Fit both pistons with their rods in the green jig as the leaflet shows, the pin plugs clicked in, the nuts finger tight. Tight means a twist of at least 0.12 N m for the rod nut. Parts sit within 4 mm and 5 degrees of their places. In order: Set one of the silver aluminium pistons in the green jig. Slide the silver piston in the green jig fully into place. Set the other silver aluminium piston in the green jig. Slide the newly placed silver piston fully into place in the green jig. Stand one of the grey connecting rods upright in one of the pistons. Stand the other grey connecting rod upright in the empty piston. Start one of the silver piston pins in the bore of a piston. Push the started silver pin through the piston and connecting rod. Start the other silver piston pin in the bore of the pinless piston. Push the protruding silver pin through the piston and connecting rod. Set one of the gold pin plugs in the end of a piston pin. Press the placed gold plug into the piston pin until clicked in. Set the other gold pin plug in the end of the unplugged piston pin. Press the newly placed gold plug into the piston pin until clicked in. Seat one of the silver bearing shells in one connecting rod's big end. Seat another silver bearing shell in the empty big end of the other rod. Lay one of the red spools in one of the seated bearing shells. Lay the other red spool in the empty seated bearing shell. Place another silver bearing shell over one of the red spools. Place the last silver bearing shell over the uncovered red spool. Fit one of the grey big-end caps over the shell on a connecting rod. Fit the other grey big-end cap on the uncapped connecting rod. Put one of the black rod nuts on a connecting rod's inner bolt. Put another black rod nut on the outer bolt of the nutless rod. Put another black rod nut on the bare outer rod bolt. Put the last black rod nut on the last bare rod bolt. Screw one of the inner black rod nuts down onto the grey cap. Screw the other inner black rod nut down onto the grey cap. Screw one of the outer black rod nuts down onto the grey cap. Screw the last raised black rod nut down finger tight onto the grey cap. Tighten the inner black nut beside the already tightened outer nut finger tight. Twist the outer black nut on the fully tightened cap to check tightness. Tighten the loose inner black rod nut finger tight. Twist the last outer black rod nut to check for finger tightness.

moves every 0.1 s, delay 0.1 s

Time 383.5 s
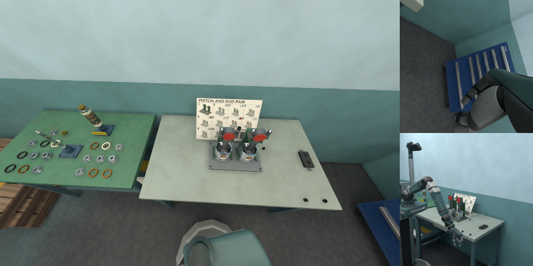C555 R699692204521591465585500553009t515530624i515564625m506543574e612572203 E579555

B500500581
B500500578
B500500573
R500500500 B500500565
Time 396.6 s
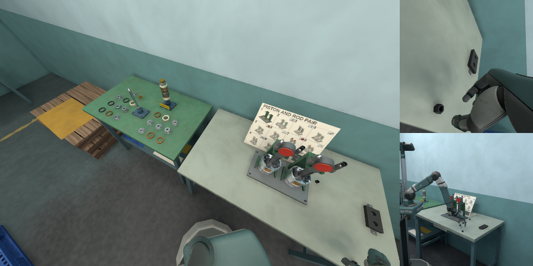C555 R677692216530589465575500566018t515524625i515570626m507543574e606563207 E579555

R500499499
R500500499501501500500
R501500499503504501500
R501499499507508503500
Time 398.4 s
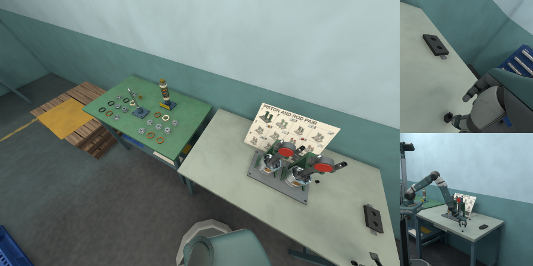C555 R676692215501599513600500492018t515524625i515570626m507543574e606562202 E579555

R499516500
R499524501499499500500
R500527501
R500525501
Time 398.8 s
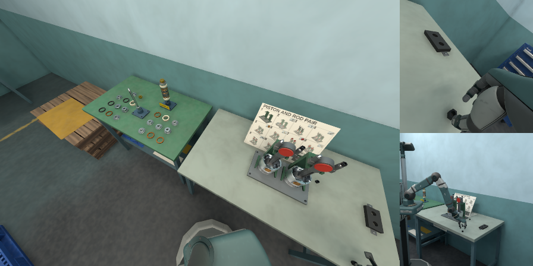C555 R676699215501599513600500493018t515524625i515570626m507543574e610569203 E579555

R500519500500500500500
R499511500
hold
Rt500506500i500494500
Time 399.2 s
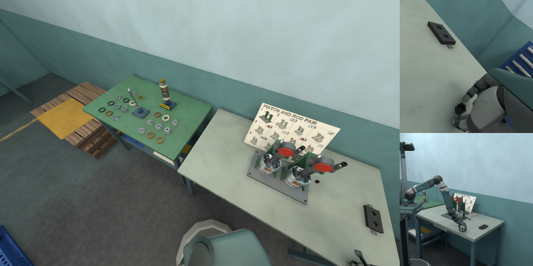C555 R676706215501599513600500493018t515524624i515570626m507543574e613573203 E579555

hold
Ri500494500
Rt500506500i500494500
Rt500506500i500494500
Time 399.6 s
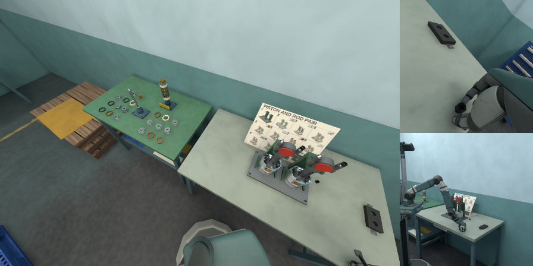C555 R676705215501599513600500493012t515527625i515565626m507543574e613572203 E579555

Rt500506500i501493500
Rt500507499i501493499
Rt500504499i500496499
Rt501509498i501493498m500500499
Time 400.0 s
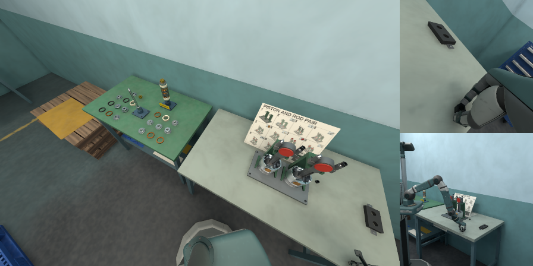C555 R676705215501599513600500493006t515530625i516559626m507543574e613572203 E579555

Rt501515496i502488496m500500497
Rt502519494i503484494
Rm500500497
Rt502519494i503483494m500500497
Rm500500497
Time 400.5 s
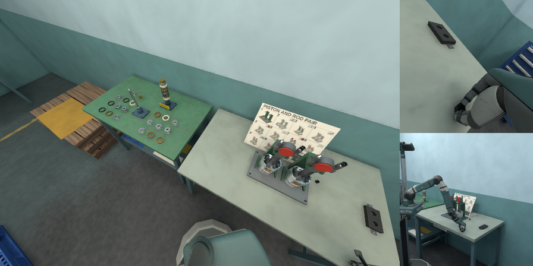C555 R676705215501599513600500493004t515532625i516558626m507543571e613572203 E579555

Rm500500497
R500501500
R500494500m500500497
R500484501
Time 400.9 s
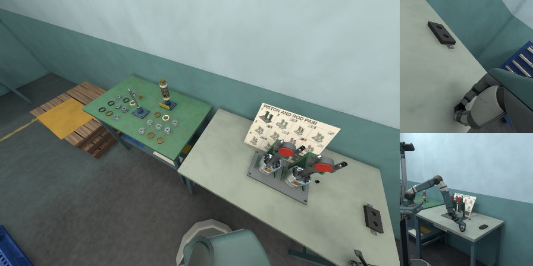C555 R676705215501599513600500493004t515532625i517558626m507543568e613572203 E579555

R497470505500499500500m500500497
R492461511500497500500t502513496i501488495
R484459522500495500500t502509498i501492497m500501498
R477462533500492500500t502510497i501491497
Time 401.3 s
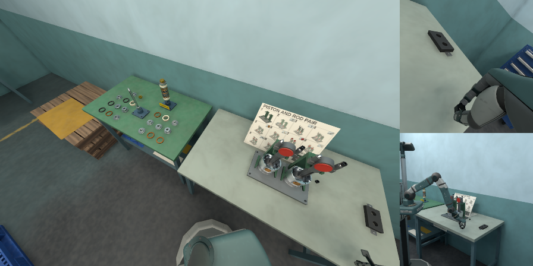C555 R674693218501599513600500496004t515532625i516558626m507544564e604560205 E579555

R472464541500491500500t502512497i502489497m500501499
R470466544500490500500t501514496i502487496
R470467545500489500500t501515496i502485495
R470467546500489500500t501516495i502483494
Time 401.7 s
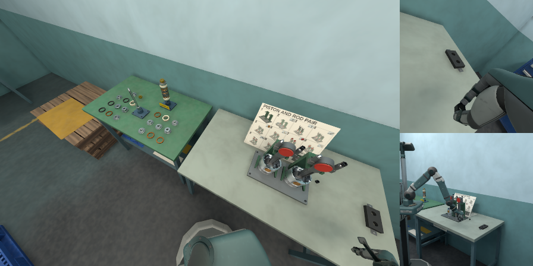C555 R663678233500599513600499509005t516532625i516559626m507545563e592549210 E579555

R469466546501489500500t502517494i503482493
R469466546501489500500
R469467546500488501500
R469467547500488501500
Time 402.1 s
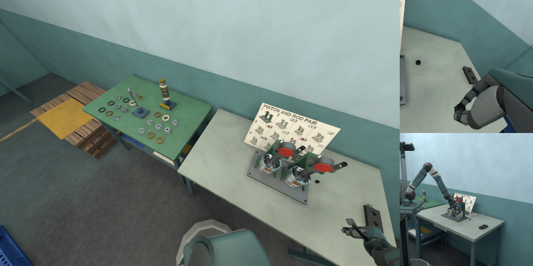C555 R651665251498599513597499524004t515532625i516558626m507545563e577540214 E579555

R469467547501488500500
R469467547501488500500
R469467547500488500500
R469467547500488501500
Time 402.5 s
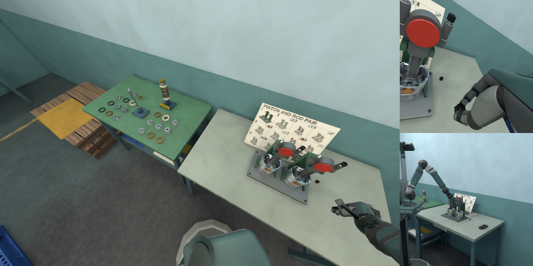C555 R638651269496599512591499541004t515532624i516558626m507545563e565534214 E579555

R469468548500488501500
R469468548501488500500
R468468548501488500500
R468468548501488500500
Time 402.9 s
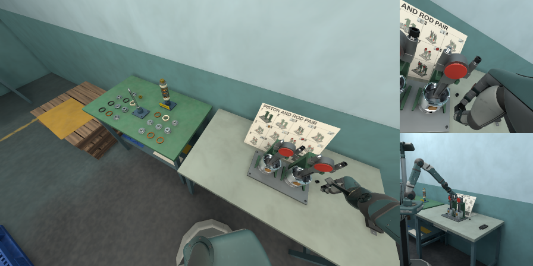C555 R626638287494599512583498556004t515532624i516558626m507545563e557532214 E579555

R468469548500488501500
R469470549500489501500
R469473551501489501500
R469476552501489500500
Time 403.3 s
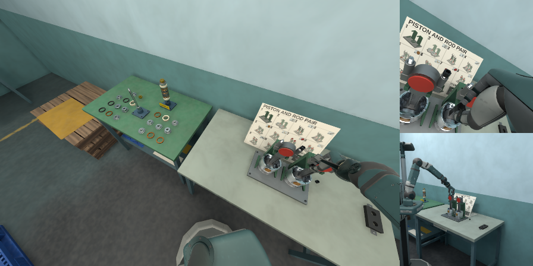C555 R614626305492599510573499568004t515532624i516558626m507545563e553532217 E579555

R470483554500490501500
R472490554500491501500
R477501547500492501500
R483509536500494501500
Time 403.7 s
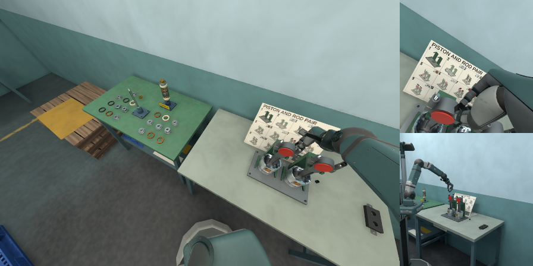C555 R603620326489599509563500578004t515532624i516558626m507545563e555536226 E579555

R490516521
R495518508
R498512501t502513497i501487496
R499504499t502508498i500491497
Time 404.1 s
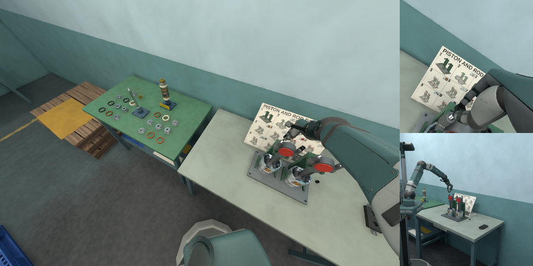C555 R600626334488599508560501580005t515532624i516558626m507545563e556538232 E579555

Ri501491497
hold
Rt501509498
R500502498502500499500
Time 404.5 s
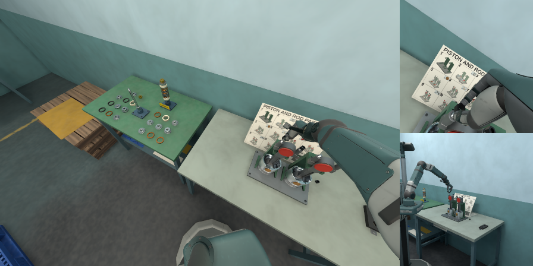C555 R600626334488599508560500580005t516531625i516558626m507545563e556538232 E579555

R500504496503500498500
hold
hold
hold
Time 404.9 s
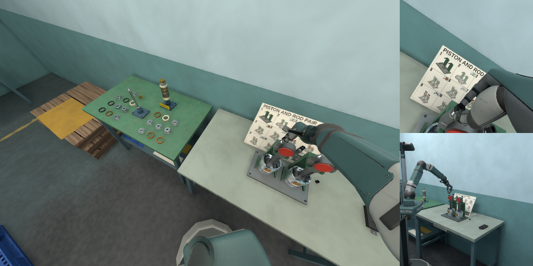C555 R600627333490599511560497580006t516531625i516558626m507545563e556538231 E579555

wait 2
R499503500
R499507500
R499508500
R500506500
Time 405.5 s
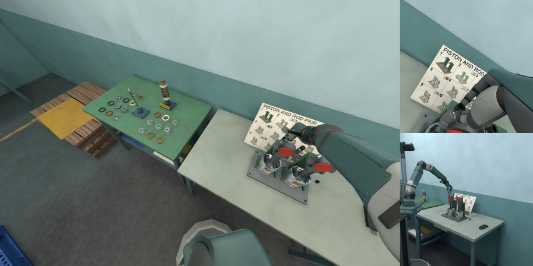C555 R599629333490599511560497580006t516531625i516558626m507545563e556538232 E579555

R500504500t500510497i502490497
Ri502491497
Rt500511497i502489496
Rt500512497i502488496
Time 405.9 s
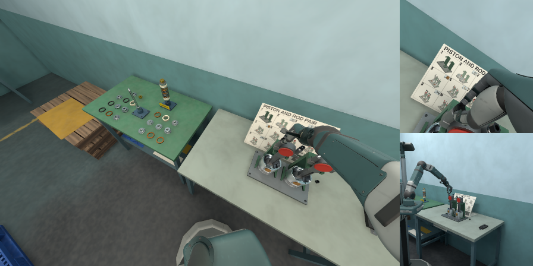C555 R599630333490599511560497580005t516531625i516558626m507545563e556538232 E579555

Rt500510498i501490497
R500501500500500500500t500503499i500497499
Rt500499500i500501500
Rt500497500i500503500
Rt500496500i500505500
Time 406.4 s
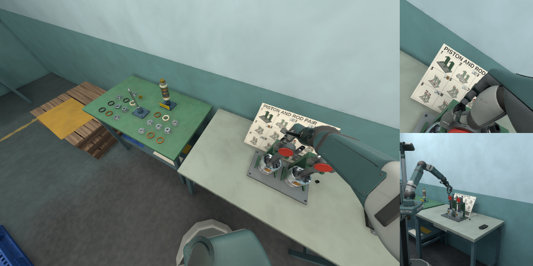C555 R599630333490599511560497580008t516529625i516560626m507545563e556538232 E579555

hold
Rt500499500i499504500m500500502
Rt499502500
Ri499501500m500499507
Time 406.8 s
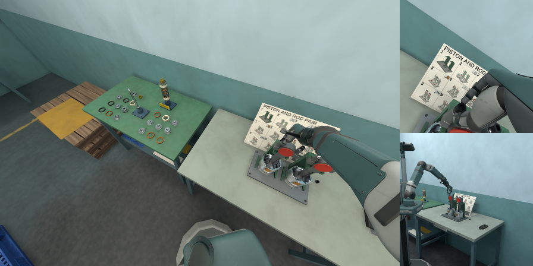C555 R599630333490599511560497580012t516527625i516565626m507545564e556538232 E579555

R500496499m500499504
R500492499m500498505
R500490500m499499504
R500490500
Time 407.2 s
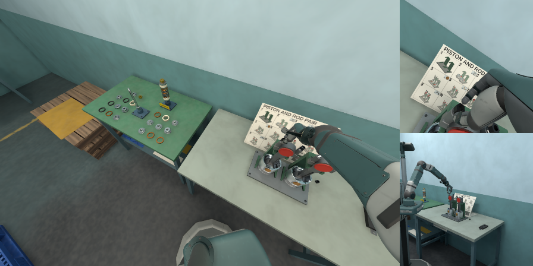C555 R599628333490599511560497580010t515529625i515565626m507542570e556538231 E579555

R500494500i500499499
Rt500500499m500501502
hold
Rm500501502
hold
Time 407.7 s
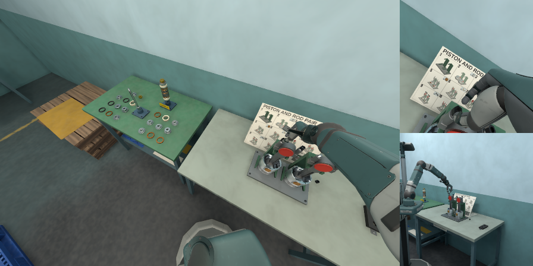C555 R599626333490599511560497580010t515529624i515564625m506543574e555538230 E579555

hold
R501492497501501500500t500494500i500506500
R501485492502502500500
R504483475505507501500
R509488457509513502500
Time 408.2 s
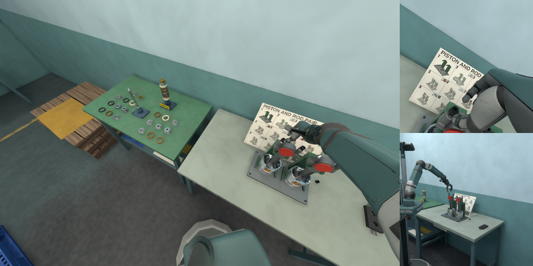C555 R600622329490598515563495577018t515524624i515570625m506544574e554535225 E579555

R518501445513519504500
R527515441514523505500
R535530446514524506500
R540538453513524506500
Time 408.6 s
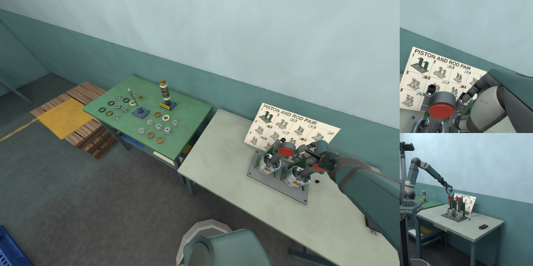C555 R609626308492593537584487553019t515523624i515570625m506544574e551531213 E579555

R544545460512523506500
R547548466512522505500
R549550472512521505500
R550551477512520504500
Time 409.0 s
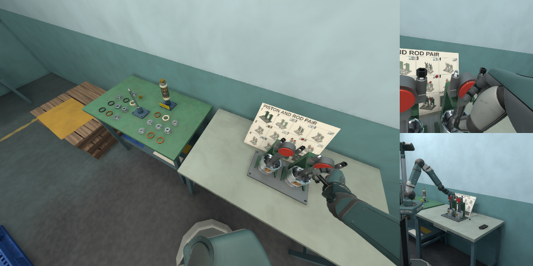C555 R627645295499584554597487522019t515523624i515570625m506544574e563536220 E579555

R551552483511518504500
R552552488511516504500
R553552492511515503500
R553553495511514503500
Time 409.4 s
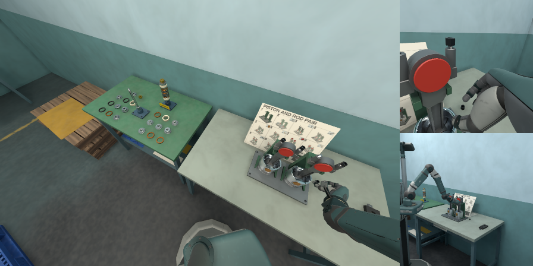C555 R647665291508575566600492498019t515523624i515570625m506544574e584551231 E579555

R552553497511513503500
R552551500511512502500
R547546503510510501500
R541540505508508501500
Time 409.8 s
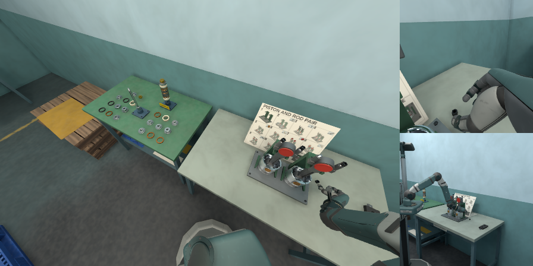C555 R667684292516565574598497481019t515523624i515570625m506544574e600573237 E579555

R531530504506505501500
R522520502504504500500
R512510500502502500500
hold
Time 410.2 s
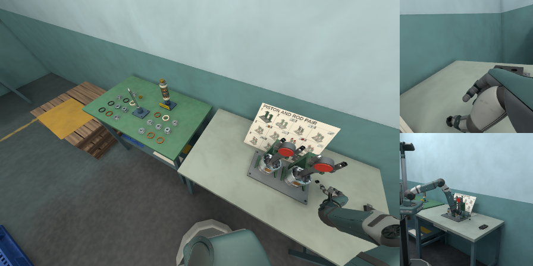C555 R677693294520560577597500475019t515523624i515570625m506544574e606584238 E579555

hold
hold
R500501500
hold
hold
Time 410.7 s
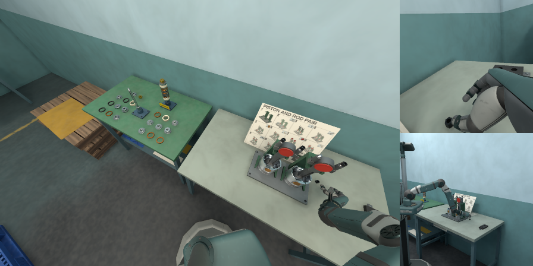C555 R677693294520560577597500475019t515523624i515570625m506544574e606585238 E579555

R501501501
hold
hold
hold
R503498493499501501500
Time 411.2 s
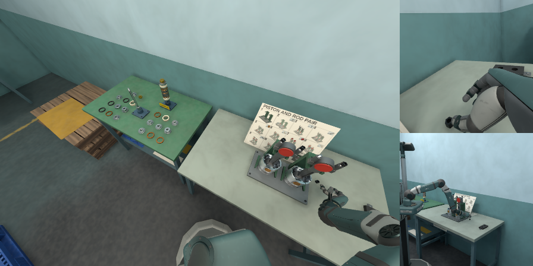C555 R677693294520560577597500475019t515523624i515570625m506544574e606585238 E579555

R507496486498503503500
R514494474497505506500
R520491464496507508500
R526489454495509510500
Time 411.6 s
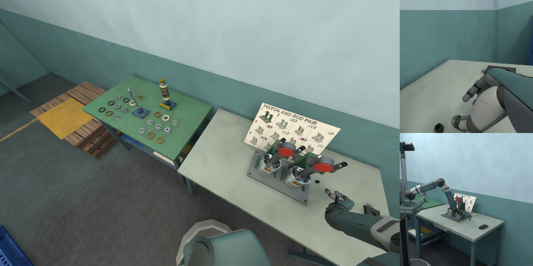C555 R682691284521564574595505469019t515523624i515570625m506544574e607580233 E579555

R530488447494510512500
R532487443494511513500
R533486442494511514500
R533487442495511514500
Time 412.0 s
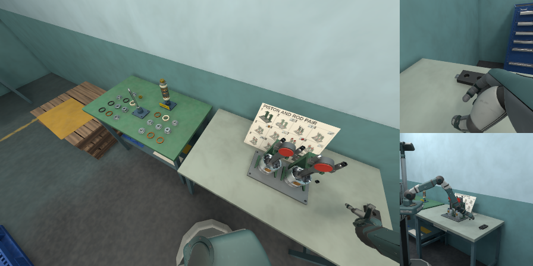C555 R694687263519573565587519454019t515523624i515570625m506544574e609574222 E579555

R534487441495511514500
R534487440496511514500
R532488442496510513500
R529490448497509512500
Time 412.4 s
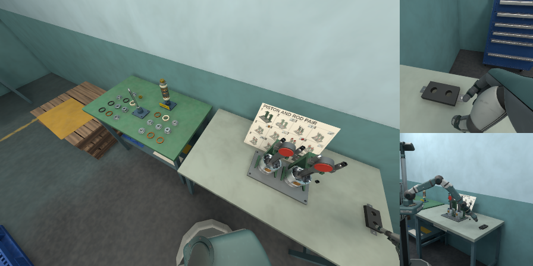C555 R708682239513580559574532441019t515523624i515570625m506544574e612574211 E579555

R525491455498507511500
R518493467499505508500
R511495477499503505500
R505498488500502502500
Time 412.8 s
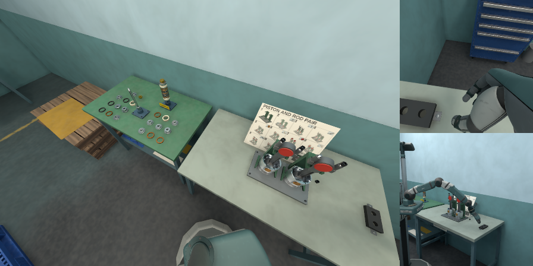C555 R715679225508582556565539434019t515523624i515570625m506544574e615579205 E579555

hold
R500500499500500500500
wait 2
Rt500496501i500505501
Rt500486502i499517502
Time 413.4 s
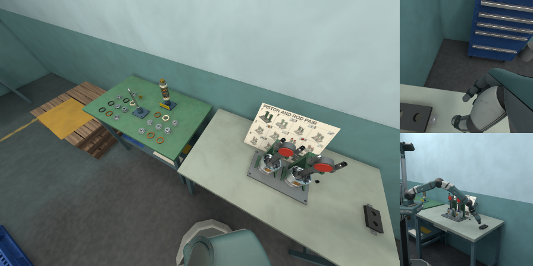C555 R716679224508583556564539434020t515523624i515571625m506544574e616579204 E579555

Rt500474501i500525501
Rt500470498i500526498
Rt500477497i501520497
Ri500511497
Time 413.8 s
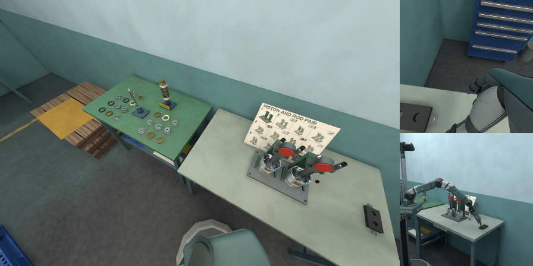C555 R716679224508583556564539434065t515492624i515601625m506544574e616579204 E579555

hold
hold
B499500500
B492500500
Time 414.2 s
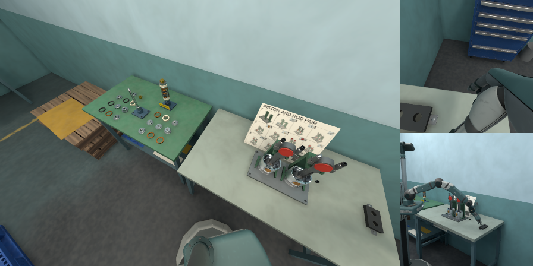C555 R716679224508583556564539434070t515487623i515602625m506544574e616579204 E579555

R500500500 B481500500
B475500500
B481500500
B492500505
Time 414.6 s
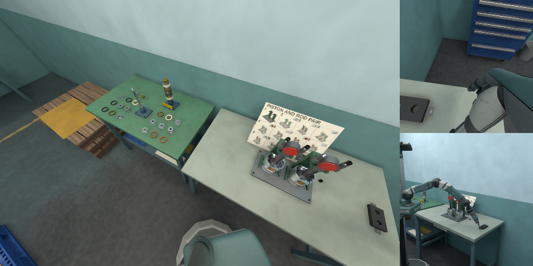C555 R716678224508583556564539434070t515487623i515602625m506544574e617579204 E579555

B500500517
B502500533
R499499502 B501500549
B500500562
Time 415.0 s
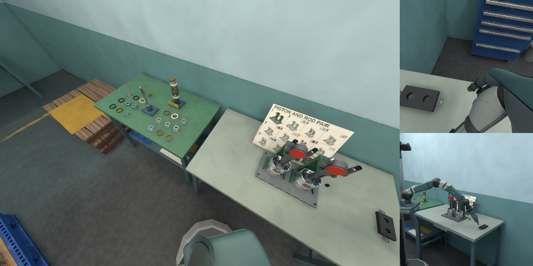C555 R716679225508583556564539434070t515487623i515602625m506544574e616579204 E579555

R500500501 B499500571
B500500574
B500500573
R499500500 B500500569
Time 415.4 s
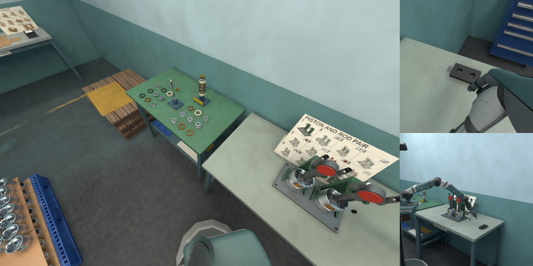C555 R716679225508583556564539434070t515487623i515602625m506544574e616579204 E579555

B500500561
B500500549
R501500499 B500500533
B500500516
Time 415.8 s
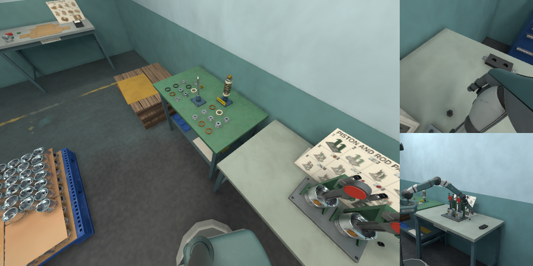C555 R716679224508583556564539434070t515487623i515602625m506544574e616579204 E579555

R500500497
hold
R500500500
hold
